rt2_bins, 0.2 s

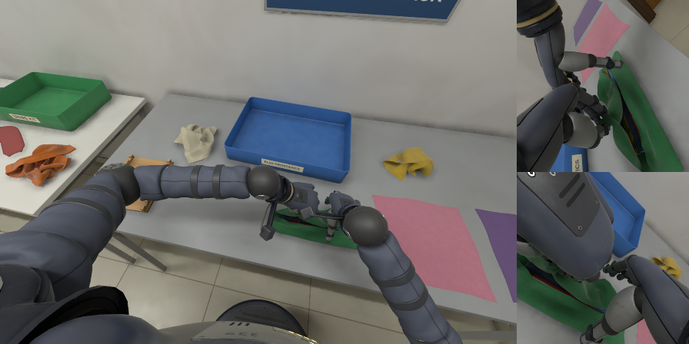R 420 -142 83, 1 0 -100, 100 -4 1, 96, tips 15 -12 123, 21 104 125, 4 106 125, -13 106 121, -27 101 104. L 431 -56 88, 31 0 -95, -6 100 -1, 0, tips 15 -45 122, 21 -58 125, 4 -56 125, -12 -53 121, -27 -55 109. Base. Head 10 52. Camera 124 13 642, 60 11 -79, 17 -98 0

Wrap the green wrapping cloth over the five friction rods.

0 128 131 114 128 129 128 0 128 128 128 128 128 128 128 128 128 128 128 128 128 128 128 128 128 128 128 128 128 255 128 128 128 128 128 128 128 128 128 128 128 128 128 128 128 128 128 128 128 128
